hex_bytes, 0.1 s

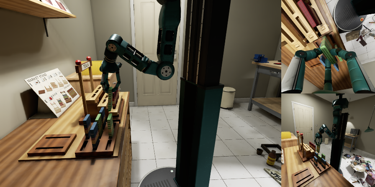R -168 242 790, -6 100 -4, 54 0 -84, 25, tips 0 -23 152, 13 8 151, -20 12 152. Base. Camera 472, -1 32 95, 100 3 0

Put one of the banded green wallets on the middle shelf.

7E175178B7F97BB7F3EE3800800800800800800800800800800800800
